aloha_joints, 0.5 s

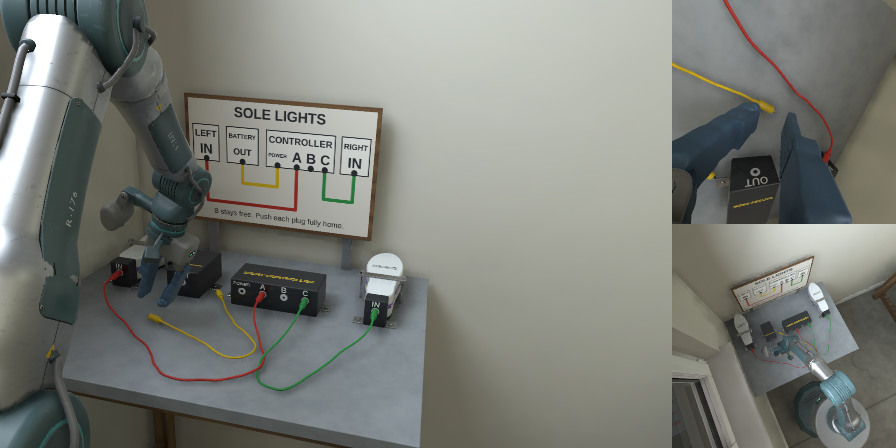R joints -7 31 105 30 43 -7, 576 149 66, 6 35 -93, 13 92 36, 30. Torso joints 133. Base. Camera -212 -285 521, 94 9 -34, 12 -99 6
[-0.115, 0.534, 1.827, 0.531, 0.747, -0.130, 0.34, 0.133, 0.000, 0.000, 0.000]

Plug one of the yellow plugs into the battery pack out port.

[-0.110, 0.701, 1.523, 0.329, 1.146, -0.785, 0.34, 0.133, 0.000, 0.000, 0.000]
